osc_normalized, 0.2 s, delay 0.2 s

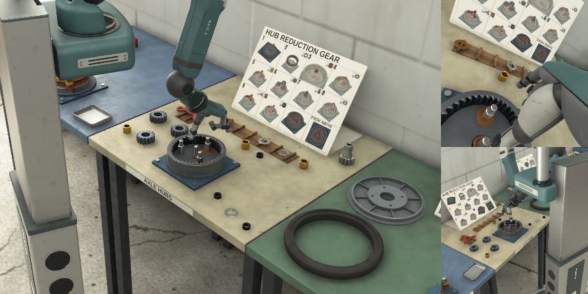R 414 96 107, 0 16 -99, 100 -1 -1, 72, tips 15 -12 123, 15 105 124, 6 44 74. Base. Camera -263 -1368 1084, 37 76 -54, 91 -42 3

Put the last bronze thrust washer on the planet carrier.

[0.173, 0.220, -0.088, -0.039, -0.008, 0.144, 0.10, 0.000, 0.016, -0.020, 0.003, -0.040, -0.055, 0.000, 0.000, 0.000, 0.000, 0.000, 0.000]
